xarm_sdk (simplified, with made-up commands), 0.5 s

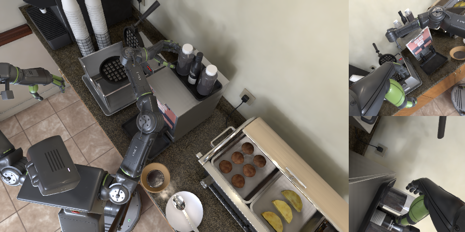R 635 -339 493, -5 -97 -26, 100 -5 0, 80, tips 15 0 124, 21 95 126, 4 94 126, -13 95 122, -27 93 108. L 323 105 523, -2 -2 -100, -67 74 -1, 66, tips 15 -6 124, 24 -87 125, 6 -88 125, -10 -40 66, -22 -39 59. Camera -59 -375 1285, 45 -1 -90, 15 -98 9
right.set_servo_cartesian([635.1, -339.1, 492.6, 179.2, 75.2, 86.2])
right.set_gripper_position(707)
right.move_thumb(15.1, -0.4, 124.3)
right.move_index(21.0, 94.5, 125.8)
right.move_middle(3.9, 94.3, 125.5)
right.move_ring(-13.1, 95.0, 121.7)
right.move_little(-26.9, 92.8, 107.8)
left.set_servo_cartesian([323.5, 104.7, 523.1, -179.7, -1.7, -137.7])
left.set_gripper_position(588)
left.move_thumb(15.5, -6.1, 124.1)
left.move_index(23.7, -87.2, 125.3)
left.move_middle(6.1, -87.8, 125.0)
left.move_ring(-9.9, -40.4, 66.3)
left.move_little(-21.6, -38.7, 59.4)

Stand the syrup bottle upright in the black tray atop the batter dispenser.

right.set_servo_cartesian([611.7, -275.1, 508.7, 179.1, 75.1, 86.1])
right.move_thumb(14.9, -0.5, 124.2)
right.move_middle(3.8, 94.3, 125.6)
right.move_ring(-13.0, 95.2, 121.7)
right.move_little(-27.8, 96.6, 105.9)
left.set_servo_cartesian([323.3, 105.3, 523.0, -179.7, -1.7, -137.7])
left.set_gripper_position(587)
left.move_thumb(15.5, -5.7, 124.1)
left.move_index(24.5, -87.7, 125.5)
left.move_middle(6.1, -87.7, 124.9)
left.move_ring(-9.9, -39.7, 65.8)
left.move_little(-21.4, -38.7, 59.4)
